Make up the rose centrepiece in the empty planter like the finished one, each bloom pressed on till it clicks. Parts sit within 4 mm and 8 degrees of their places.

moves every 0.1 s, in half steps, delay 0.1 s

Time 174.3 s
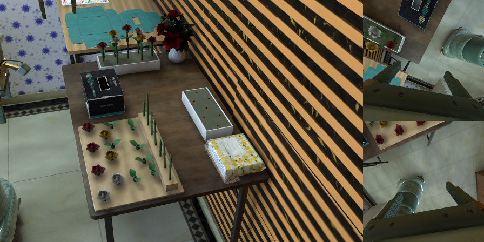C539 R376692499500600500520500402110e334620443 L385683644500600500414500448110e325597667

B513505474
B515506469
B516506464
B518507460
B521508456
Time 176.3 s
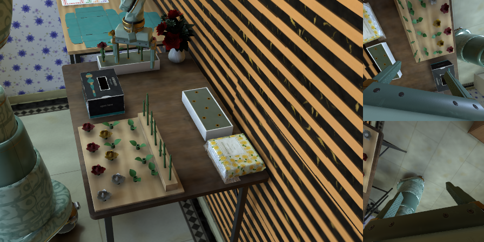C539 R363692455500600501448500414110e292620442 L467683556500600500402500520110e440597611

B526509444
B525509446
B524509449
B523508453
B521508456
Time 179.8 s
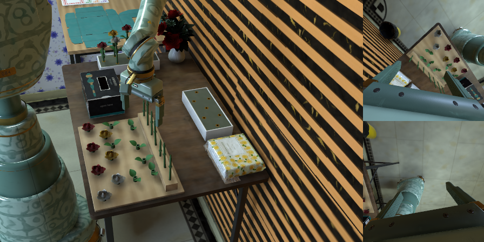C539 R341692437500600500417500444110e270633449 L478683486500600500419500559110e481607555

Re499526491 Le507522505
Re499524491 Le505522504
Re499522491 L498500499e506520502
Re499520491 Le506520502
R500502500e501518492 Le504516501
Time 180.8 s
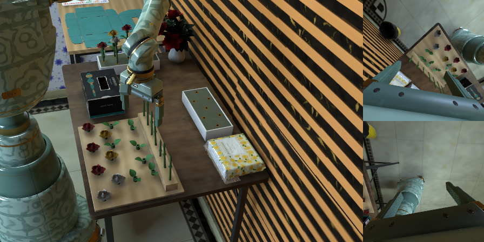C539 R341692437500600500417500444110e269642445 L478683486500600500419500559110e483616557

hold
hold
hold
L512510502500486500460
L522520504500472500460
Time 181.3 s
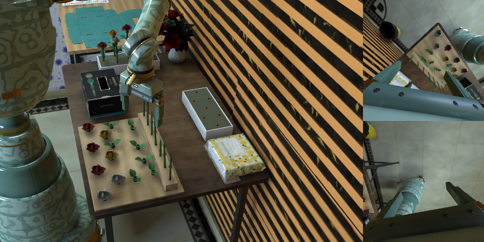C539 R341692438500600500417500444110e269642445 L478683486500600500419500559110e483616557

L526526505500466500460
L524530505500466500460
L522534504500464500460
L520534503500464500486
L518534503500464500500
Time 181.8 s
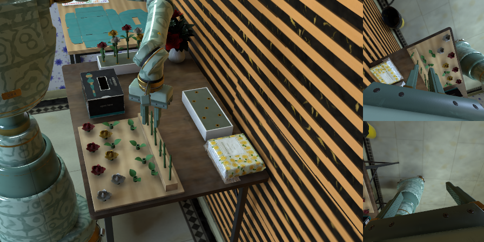C539 R341692438500600500417500444110e269642445 L485691486500600500404500529022e484619557

L516534504500464500500
L518534504500464500500
L518534504501464498500
L518534503501464498500
L516536502500464500500
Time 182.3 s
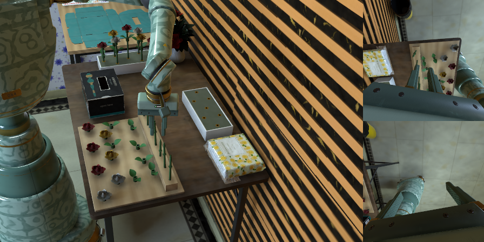C539 R341692438500600500417500444110e269642445 L490700487500600501400500496022e483623556

L516536504500464500500
L518534504498466499500
L518534504498466499500
L516534502500464500500
L516534502500464500500e497510486
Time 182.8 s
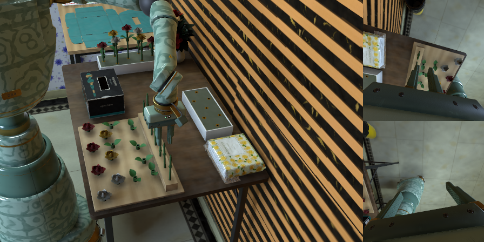C539 R341692438500600500417500444110e269642445 L494710488499600500407500463022e483628555

L518534503501464498500
L520532503501466498500
L518528504500470500500
L509516503498482499500
L502504501498494499500
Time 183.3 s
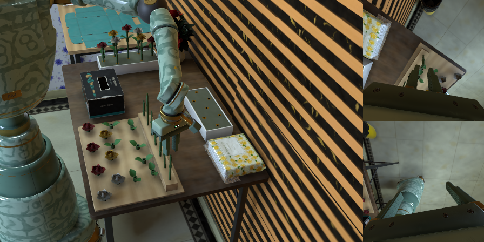C539 R341692437500600500417500444110e269643445 L499718488499600501421500438022e482632551

hold
hold
hold
L502518501
L500536500
L499544502
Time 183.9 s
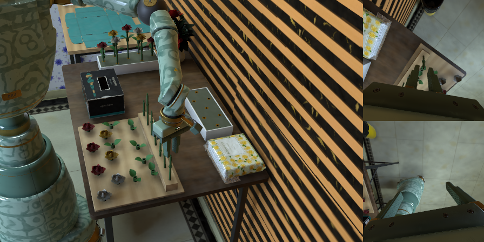C539 R341692438500600500417500444110e269643445 L499722488500600500423500436022e482633551

L500542500
L499532502
L497520501
L500510500
L500506500
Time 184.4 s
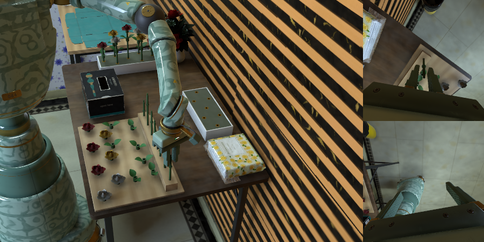C539 R341692438500600500417500444110e269643445 L499730488499600500423500436022e480639549

hold
hold
L500498500501498498478
hold
L500498500500500500500
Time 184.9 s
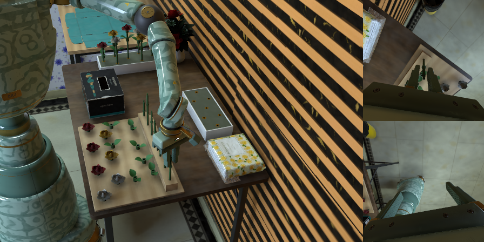C539 R341692438500600500417500444110e269643445 L499731488500600500424500436007e480640548

L499500502
L499500502
hold
hold
L500484500
L500468500
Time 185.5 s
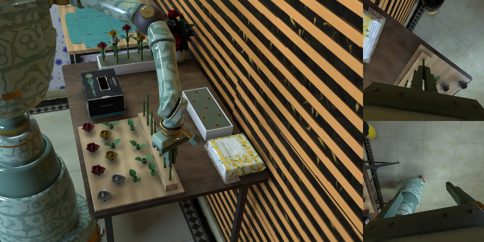C539 R341692437500600500417500444110e269643445 L499731488500600500423500436006e480640548

L499452502
L502444505
L517448530502492501500e515464535
L532458557502482501500e519464552
L544468576499476502500e521474570
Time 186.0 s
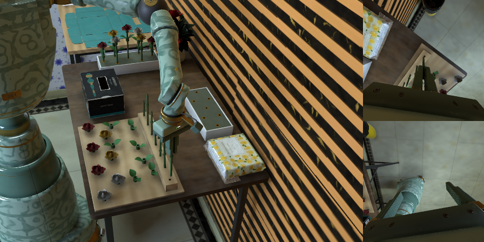C539 R341692437500600500417500444110e269643445 L501719491500600500425501434006e483632553

L549478586499476502500e518480573
L552484590500476500500e513486573
L554486590502474501500
L553490592502474501500
L554490590501476498500
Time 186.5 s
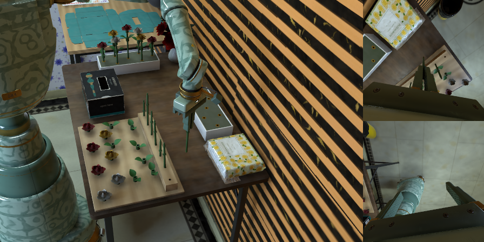C539 R341692438500600500417500444110e269643445 L514713513499600500442500419006e487627573

L554494590501476498500
L552496590500474500500
L552498590500474500500
L554500590502476501500
L554504590502476501500
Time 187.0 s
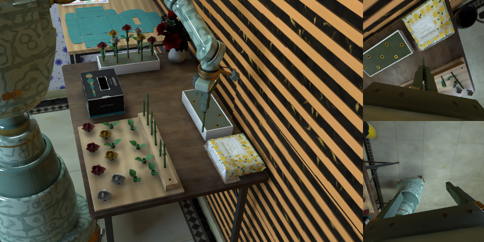C539 R341692438500600500417500444110e269643445 L527712535500600500460499408006e486628590

L555508589501474498500
L552514590501474498500
L550516585501476498500
L541516568501482498500
L529514549501486498500
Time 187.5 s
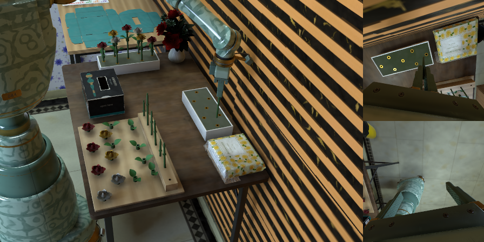C539 R341692438500600500417500444110e269642445 L542715562499600500485500401006e485631595

L516510525
hold
hold
L498498499
L499500504
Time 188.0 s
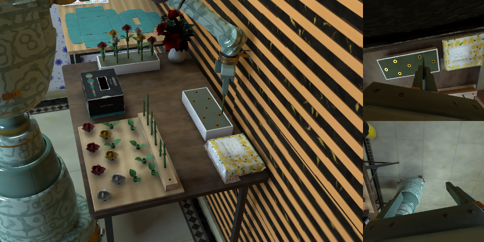C539 R341692438500600500417500444110e269642445 L546717568500600500491500400006e485633594

L496506516499500502500
L492510527
L494512521
L497512509
L498514499
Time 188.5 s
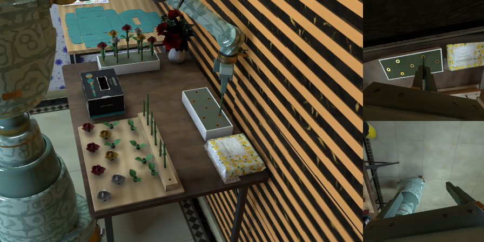C539 R341692438500600500417500444110e270643445 L545719572499600500491500400006e484634597

L500514500
L500508500
L499502502
hold
hold
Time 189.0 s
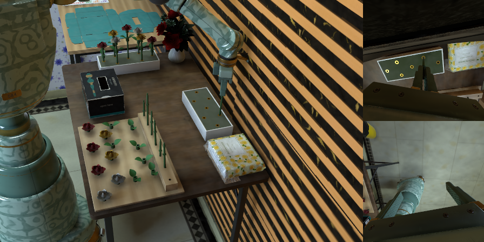C539 R341692438500600500417500444110e269643445 L545722572499600500491500400006e485635596

L500514500
L500530500
L500536500
L499530502
L500518500
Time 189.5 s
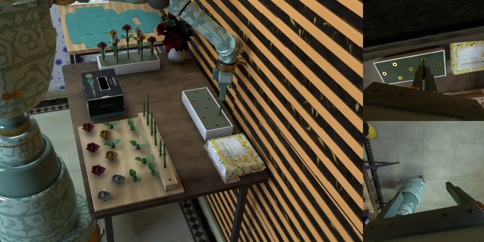C539 R341692438500600500417500444110e269643445 L545727572499600500491500400006e485638593

L500508500500500500516
hold
hold
hold
hold
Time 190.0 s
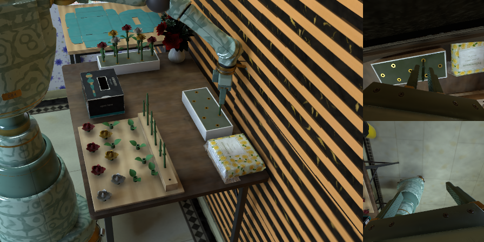C539 R341692438500600500417500444110e269642445 L545730572499600500491500400022e485640591

hold
L500484500
L500468500
L497452501
L495446496
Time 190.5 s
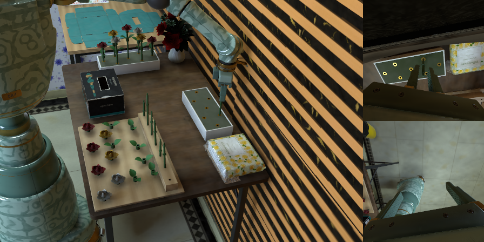C539 R341692438500600500417500444110e269643445 L545727572499600500491500400022e485638593

L478450473
L457460443
L443470423e500474513
L438478415
L435486412
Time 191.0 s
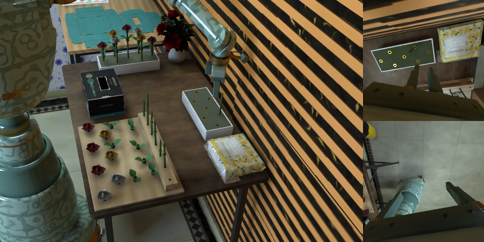C539 R341692438500600500417500444110e270643445 L536714559500600500491500400022e484630600

L435490412
L433494411
L434496409
L435500410
L435502412e509490441
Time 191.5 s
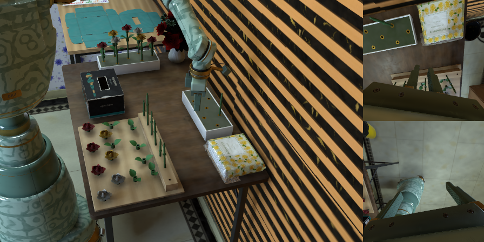C539 R341692438500600500417500444110e270643445 L518712535500600500491500400022e485628594

L433506411
L435508412
L436514414500500500500
L437518417
L449520432
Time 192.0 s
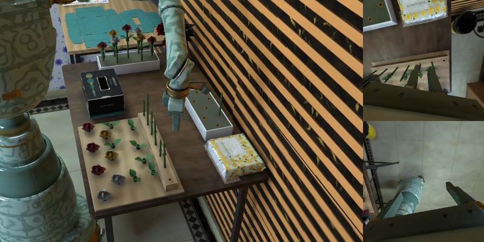C539 R341692438500600500417500444110e270643445 L501715511500600501491501400022e487627576

L465520451
L481512476
hold
hold
hold
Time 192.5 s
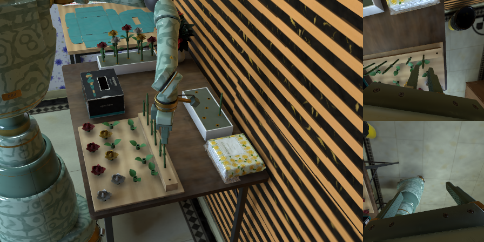C539 R341692437500600500417500444110e270643445 L494718502500600500491500400022e486629565

L500500500
hold
L498510499
L496526500500498500500
L496540500
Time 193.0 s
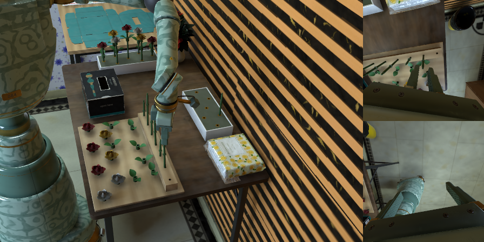C539 R341692438500600500417500444110e269643445 L494720502499600500491500400022e486630565

L497546501
L499540502
L499528502
L500516500
L500506500
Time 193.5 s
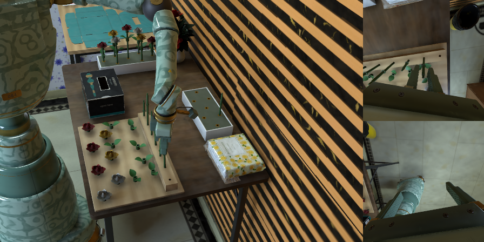C539 R341692438500600500417500444110e269643445 L494730502499600500492500400022e485635562

L500502500
hold
hold
L499498502501500498478
Le500492496
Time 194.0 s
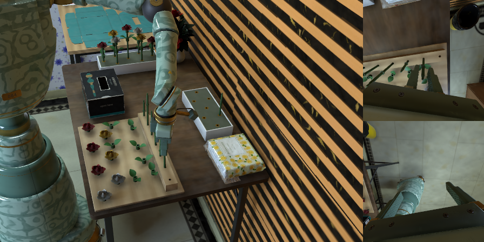C539 R341692438500600500417500444110e269643445 L494731502500600500492500400022e485636562

hold
hold
hold
hold
L498484499
L498468499
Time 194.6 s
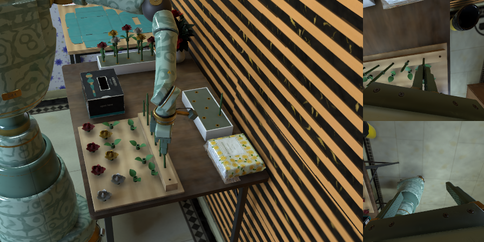C539 R341692438500600500417500444110e269642445 L494731502500600500492500400006e485635561

L500452500
L502446505499500502500
L513452533
L528464562
L538476582
